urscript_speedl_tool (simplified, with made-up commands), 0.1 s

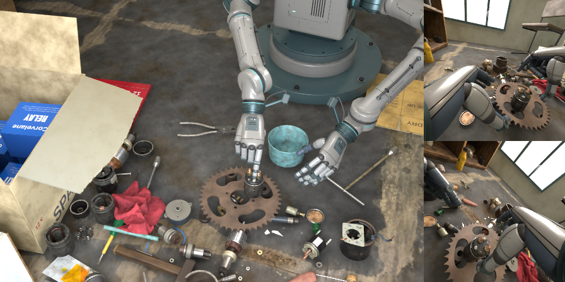R 93 975 902, 0 99 -14, -13 -14 -98, 65, tips 15 -10 122, 16 104 118, 6 36 87, -9 32 78, -19 32 70. L 216 990 905, -76 64 7, 17 11 98, 85, tips 15 3 122, 21 -97 121, 5 -98 123, -13 -98 119, -28 -97 101. Camera 1154, -2 70 71, 100 3 0

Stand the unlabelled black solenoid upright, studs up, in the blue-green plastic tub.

right: speedl(in_tool([0.001, 0.006, -0.002, -0.02, 0.01, 0.04]), a=5)
right: rq_move(77)
right: set_thumb([0.000, 0.000, 0.000])
right: set_index([0.000, 0.000, 0.000])
right: set_middle([0.000, 0.000, 0.000])
right: set_ring([0.000, 0.000, 0.000])
right: set_little([0.000, 0.000, 0.000])
left: speedl(in_tool([-0.013, 0.016, -0.083, -0.04, -0.42, 0.16]), a=5)
left: rq_move(22)
left: set_thumb([0.000, 0.000, 0.000])
left: set_index([0.000, 0.000, 0.000])
left: set_middle([0.000, 0.000, 0.000])
left: set_ring([0.000, 0.000, 0.000])
left: set_little([0.000, 0.000, 0.000])
